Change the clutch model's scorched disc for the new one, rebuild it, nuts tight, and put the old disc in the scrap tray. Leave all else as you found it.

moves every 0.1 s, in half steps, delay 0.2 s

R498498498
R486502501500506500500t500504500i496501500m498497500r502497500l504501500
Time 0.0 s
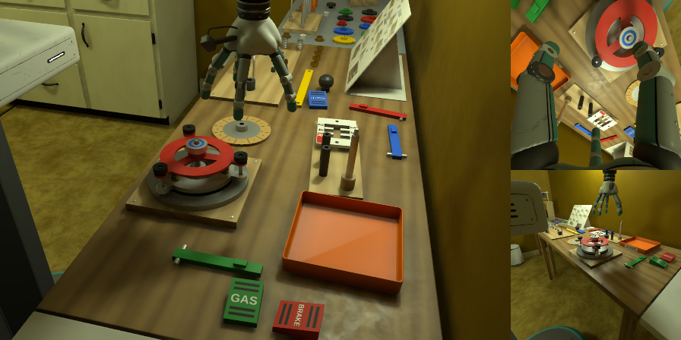C534 R499593453500600500527500596158t500410647i585472647m553573647r447573647l415472647e414473449

R470508504500516500500t500507500i493502500m496494500r504494500l507502500
R454512506500524500500t500510500i491503500m494492500r506492500l509503500
R444516507500530500500t500510500i491503500m494492500r506492500l509503500
R440520509500534500500t500508500i491503500m494492500r506492500l509503500
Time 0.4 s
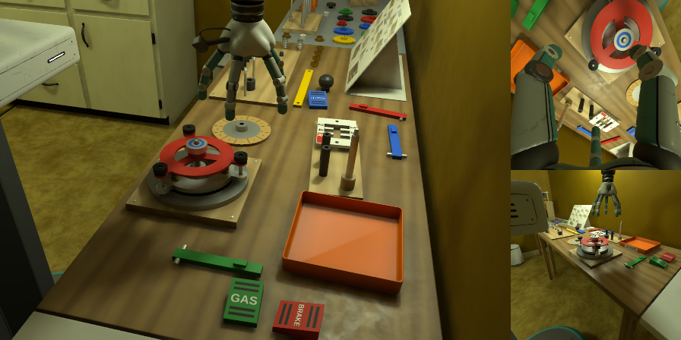C534 R492595455500600500540500592145t500420647i577475647m547565647r453565647l423475647e412472450

R440522509502536500500t500506500i490503500m494492500r506492500l510503500
R442524509502534500500t500505500i490504500m494491500r506491500l510504500
R444524507500534500500t500506500i490504500m494491500r506491500l510504500
R448526507500534500500t500507500i490503500m494491500r506491500l510503500
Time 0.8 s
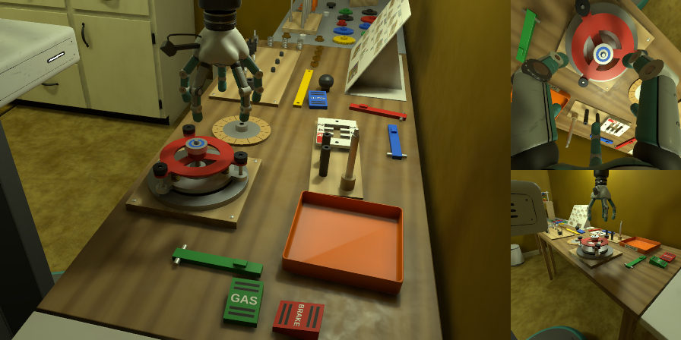C534 R481600457500600500561500580125t500428647i566478647m541556647r459556647l434478647e406469450

R454530506500534500500t500507500i489503500m493491500r507491500l511503500
R464534504500532500500t500508500i489503500m493491500r507491500l511503500
R476536503500528500500t500508500i489504500m493491500r507491500l511504500
R486526501500520500500t500509500i490503500m494492500r506492500l510503500
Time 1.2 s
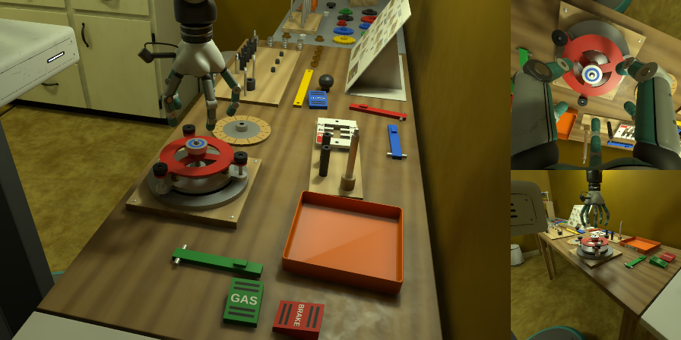C534 R472607458500600500579500561101t500437647i553482647m533545647r467545647l447482647e405468451

Rt500508500i495502500m497496500r503496500l505502500
Rt500509500i496501500m498497500r502497500l504501500
Rt500505500
Rt500505500
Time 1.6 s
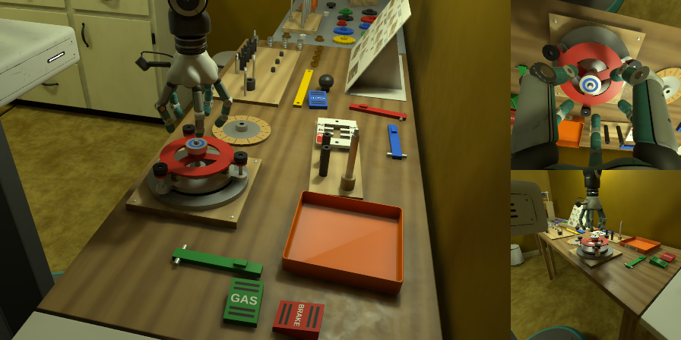C534 R470611458500600500584500554081t500449647i544485647m528538647r472538647l456485647e406469451

Rt500502499i497501499m498497499r502497499l503501499
Rt500509498i487504497m492489497r508489497l513504497
R496498498t500502500i500500499m500500499r500500499l500500499
Rt500501501i504499501m502503501r498503501l496499501
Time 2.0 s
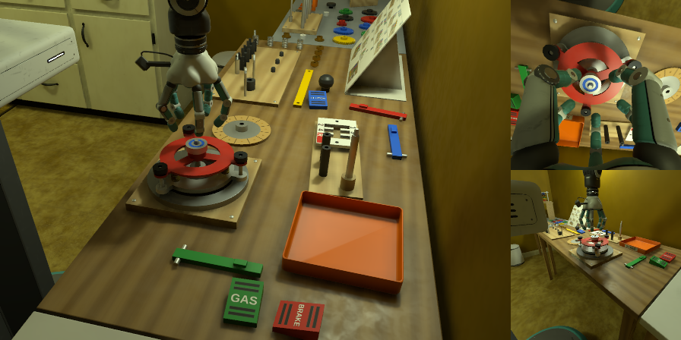C534 R470611458500600500584500554071t500454646i540487646m525534646r475534646l460487646e406469451

hold
hold
R496508492t500503500i498501500m499498500r501498500l502501500
R493520486t500506500i495502500m497495500r503496500l505502500
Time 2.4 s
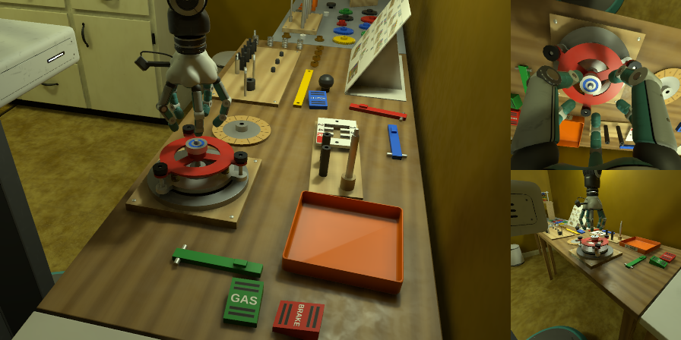C534 R470611458500600500584500554074t500455647i543486647m526536647r474536647l457486647e406469451

R493534486t500506500i495502500r503496500l505502500
R493542488t500506500i495502500m497496500r503496500l505502500
R496536492t500502500i498500500m499499500r501499500l502500500
R498524496t500512496i484505495m490487495r510487495l516505495
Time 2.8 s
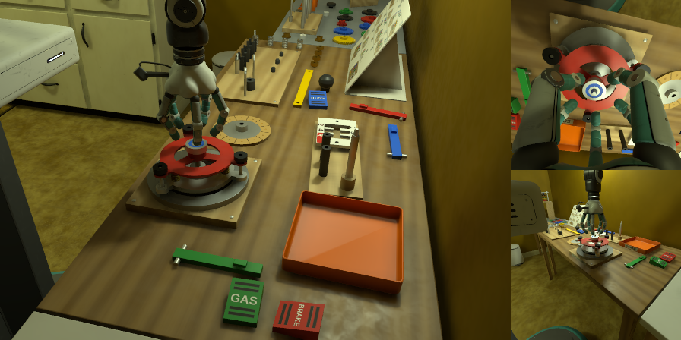C534 R469618456500600500584500554063t500461647i538488647m523532647r476532647l462488647e411471451

R498510498t500502500i498500500m499499500r501499500l502500500
Rt500505498i494502498m496495498r504495498l506502498
Rt500496502i505499502m503504502r497504502l495499502
Rt500497501r498502501
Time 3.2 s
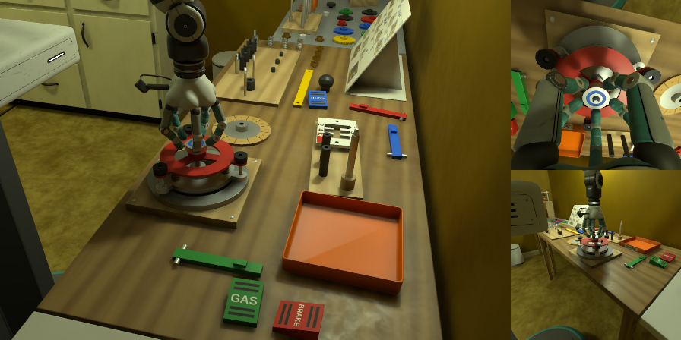C534 R469621456500600500584500554049t500468645i531490645m519526645r481527645l469490645e414473451

Rt500499501i501500501m501501501r499501501l499500501
Rt500505500i496501500m497497500r502496500l504501500
Rt500508500i492502500m495493500r505493500l508502500
Rt500510500i490503500m494492500r506492500l510503500
Rt500500499i499500499m500499499r501499499l501500499
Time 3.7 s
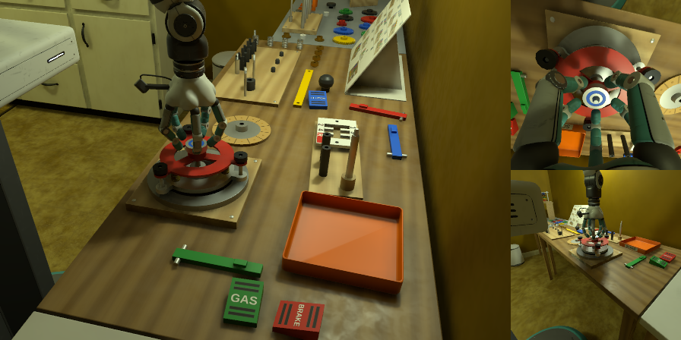C534 R469621456500600500584500554046t500470647i529491646m518525646r481526647l471491646e414473451

Rt500501498i497501497m497496497r503496497l504501497
R494498498i498501497r504495496
R496482498t500504499i495502498m495494497r505493497l506502498
R496464498
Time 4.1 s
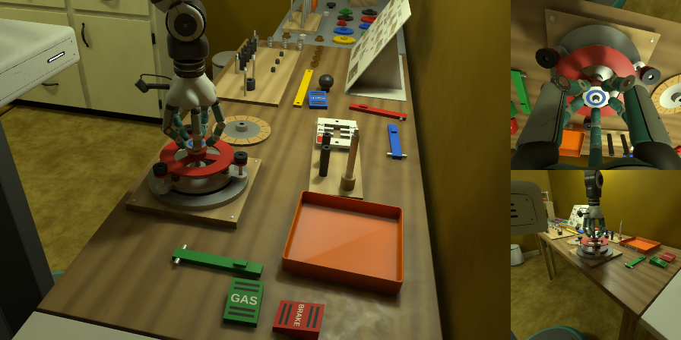C534 R469621456500600500584500554040t500474645i524492644m517522645r483524645l475491645e413473451

R500448502500506500500t500503499i496501499r504495498l504502498
R508444508500512500500t500503499i496501499m497497499r503496499l504502499
R529454522500522500500t500497502i505498503m503505503r497504503l495499503
R552468539500532500500t500499503i503499504m502502504r498502504l498499504
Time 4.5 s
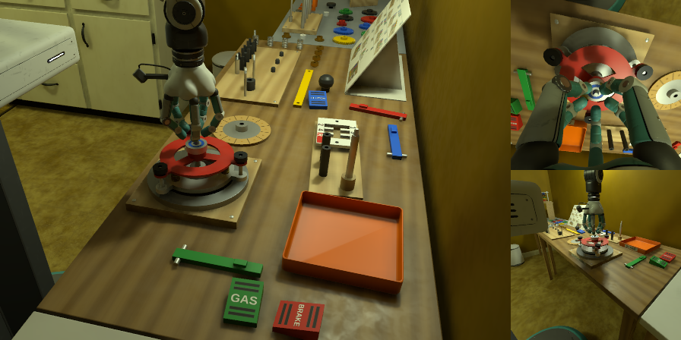C534 R470611456500600500586500550028t500478644i520494643m512517643r487517643l480493643e406469451

R567480550500536500500t500500502i501500503m501501503r500500503l499500503
R573490556502536500500t500503501m498498501l502501501
R575494560502536500500t500504498i494502497m496495497r504495497l506502497
R577496562500536500500t500501500i499500500m499499500r501499500l501500500
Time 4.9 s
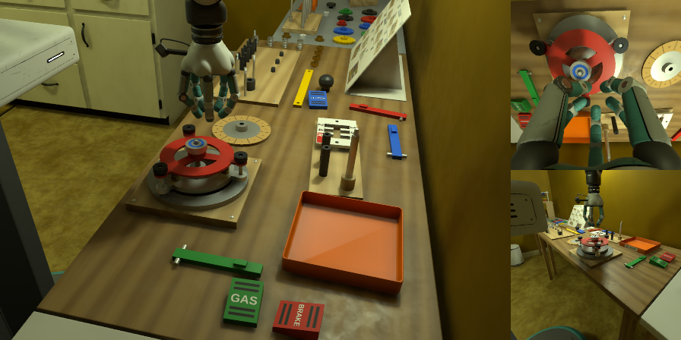C534 R484606467500600500597500526031t500477647i522493647m514519647r486519647l478493647e412472455

R577500560500536500500
R577502558502538498500m501501501r499501501
R571510554502538498500
R563520549500536498500
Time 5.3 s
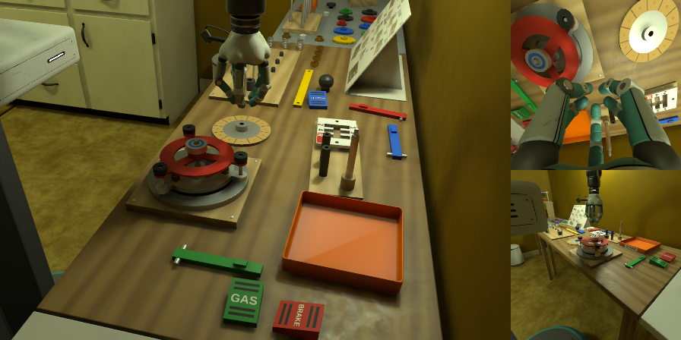C534 R502607481499600500600501498028t500478647i521493646m513518647r487518647l479493647e423482461

R550534541500536498500
R540546532502536498500
R525564519502530498500
R511580509502524498500
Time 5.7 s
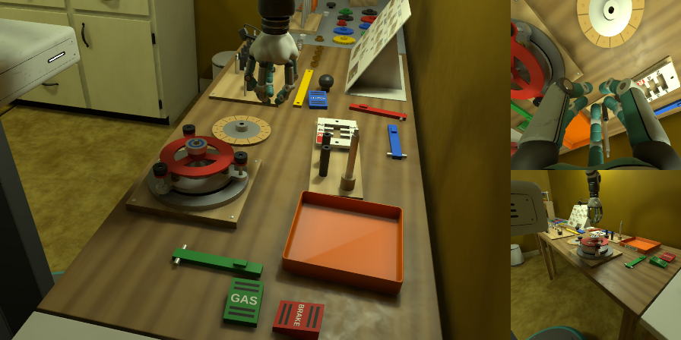C534 R513613490499600499596500473028t500478647i521493646m513518646r487518647l479493647e433494467

R502590502500514500500
R498590500
R496584498
R496570498
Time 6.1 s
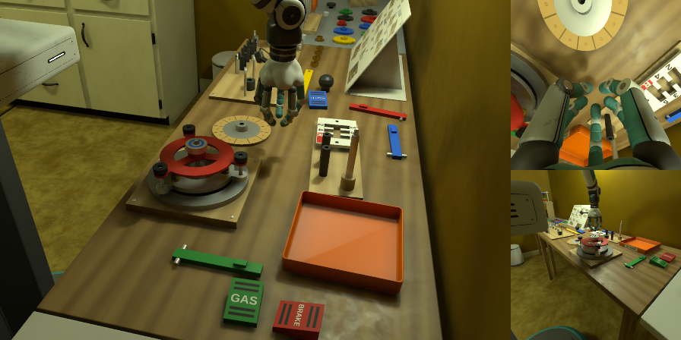C534 R516634492499600500591501459028t500478647i521493646m513518646r487518647l479493647e441507469

R498550498
R498530500
R498514498
hold
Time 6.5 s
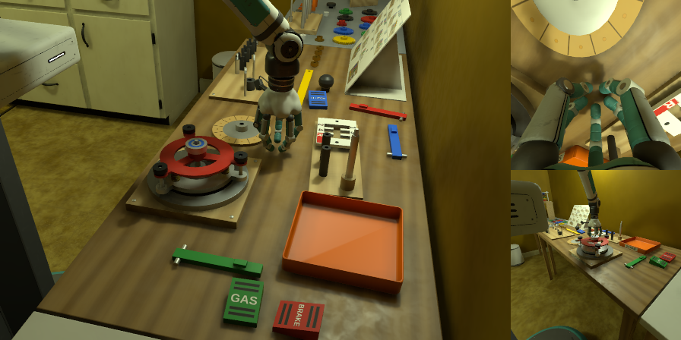C534 R516646492499600500591501459028t500478647i521493646m513518646r487518647l479493647e444514470

hold
hold
hold
R498478500t500498500i502500500m501501500r499502500l498500500
R498458500t500495500i505498500m503504500r497504500l495498500
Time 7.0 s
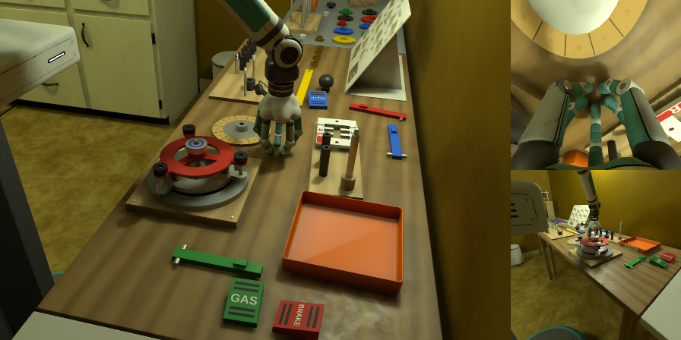C534 R516647492499600500591500459028t500478647i521493646m513518646r487518647l479493647e444515470

R496436498t500492500i508497500m505507500r495507500l492497500
R496420498t500490500i510497500m506509500r494509500l490497500
R496410496500502500500t500489500i511497500m507509500r493509500l489497500
R492410492500506500500t500489500i511497500m507509500r493509500l489497500
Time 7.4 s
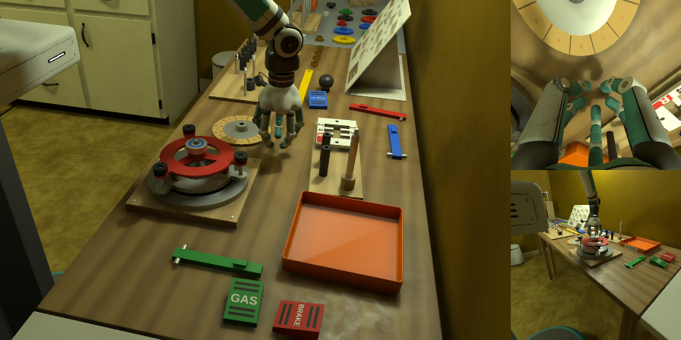C534 R516637492500600500591500459040t500471647i526491646m516522646r484522646l473491647e440506469

R473418479500512500500t500492500i509497500m506507500r495507500l491497500
R452428465500516500500r497505500
R435448449500516500500
R425470438500516500500
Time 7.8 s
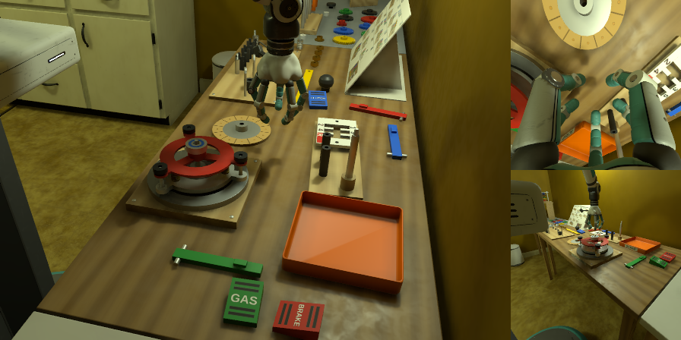C534 R512618489500600500588500453065t500459647i538488646m524532646r476532647l461488647e432492466

R418486434500514502500m500501500
R416494434500514502500
R416498434500514500500
R414498433500512500500
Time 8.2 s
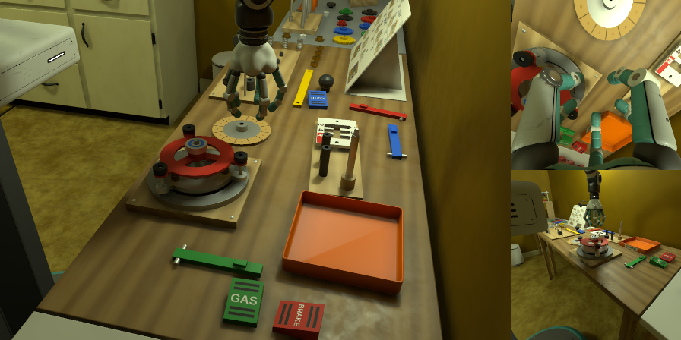C534 R496612476500600500583500444068t500458647i540487646m525534646r476534647l460487647e421479458

R416498434500512502500
R423498440498512502500
R439498451498510500500
R456498466500506500500
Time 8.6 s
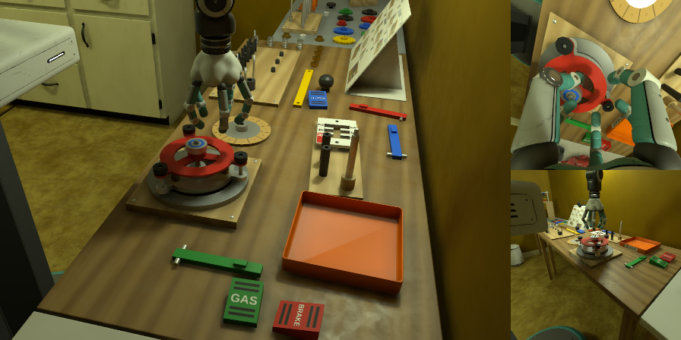C534 R476612460500600500576500435068t500458647i540487646m525534646r476534647l460487647e411471452

R477500483
hold
hold
hold
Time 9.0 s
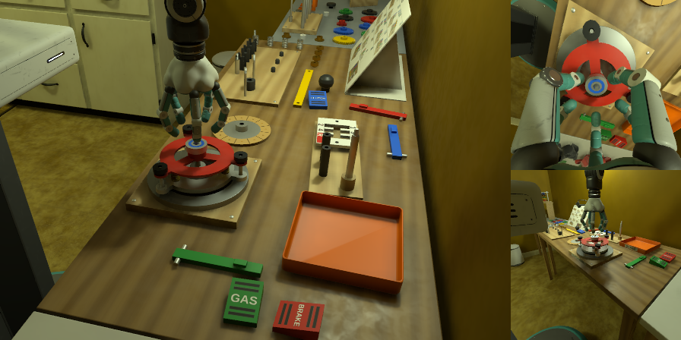C534 R470613455500600501574500433068t500458647i540487646m525534646r476534647l460487647e408469450

R498508498500502500500t500502500i499500500m499499500r501499500l502501500
R498522498t500505500i496501500m497496500r503496500l505502500
R500534498t500505500
R500540500i496501500m498496500r502496500l504501500
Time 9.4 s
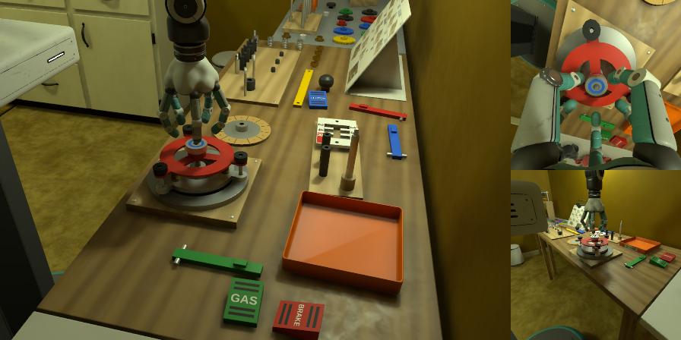C534 R470614455500600500573500432066t500459647i540487646m524534646r476534647l461487647e410470450

R498534500t500503499i497501499m498498499r502497499l504501499
R498524498t500507498i492503498m495493498r505493497l509502497
R498510498t500501500i499501500m500499500r500499500l501500500
Rt500498501m501501501r499501501l498499501
